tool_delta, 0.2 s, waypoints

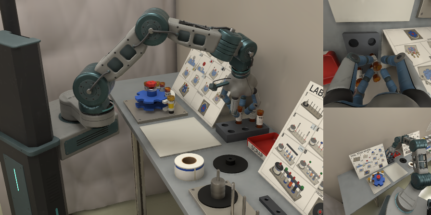R 247 599 1352, 7 93 37, 46 -36 81, 35, tips 0 -27 157, 27 0 158, 0 27 158, -27 0 158. Base. Camera 687, -1 40 92, 100 4 0

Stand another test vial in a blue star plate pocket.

R500499502500500500501t500500500i500500500m500500500r499500500
